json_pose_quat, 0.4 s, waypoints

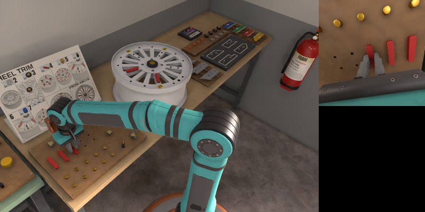R 564 230 15, 1 -1 -100, -11 99 -1, 14. Base. Camera -105 459 919, 48 -53 -70, -69 -72 8
{"arm": {"position": [0.564, 0.230, 0.015], "rotation": [0.004, -0.054, 0.999, -0.003], "gripper": 0.014}, "base": [0.000, 0.000, 0.000]}

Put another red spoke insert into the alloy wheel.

{"arm": {"position": [0.565, 0.226, 0.035], "rotation": [0.001, -0.052, 0.999, -0.003], "gripper": 0.000}}
